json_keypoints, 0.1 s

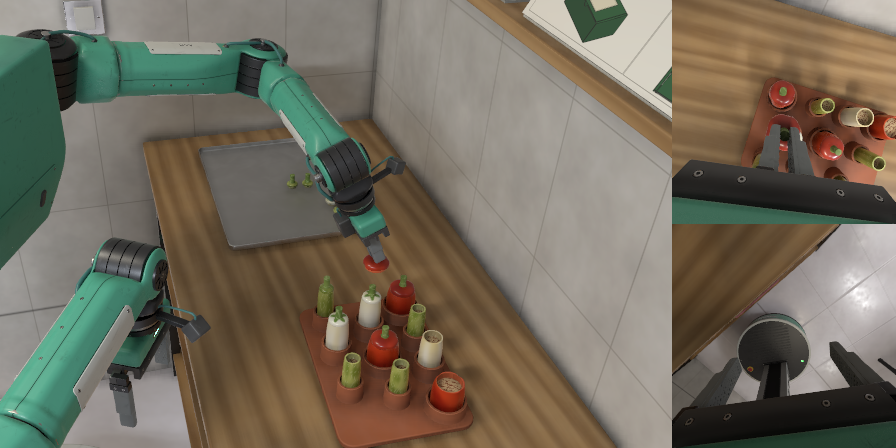R 397 -151 1040, 0 0 -100, 0 -100 0, 110. L 663 252 1032, 30 20 -93, 55 -84 0, 11. Base. Camera 767 -844 1854, -13 81 -57, 98 19 5
{"right": {"points": [396.9, -150.5, 1159.6, 396.7, -85.6, 1039.5, 396.7, -215.6, 1039.7]}, "left": {"points": [626.2, 227.6, 1143.5, 671.1, 238.7, 1031.6, 654.3, 264.3, 1031.6]}, "base": [0.0, 0.0, 0.000]}

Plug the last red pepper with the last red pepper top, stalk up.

{"right": {"points": [396.9, -150.7, 1159.6, 396.6, -85.6, 1039.7, 396.6, -215.6, 1039.6]}, "left": {"points": [664.5, 176.3, 1147.1, 709.2, 188.7, 1035.6, 694.1, 212.2, 1035.6]}, "base": [-0.1, 0.0, 0.000]}
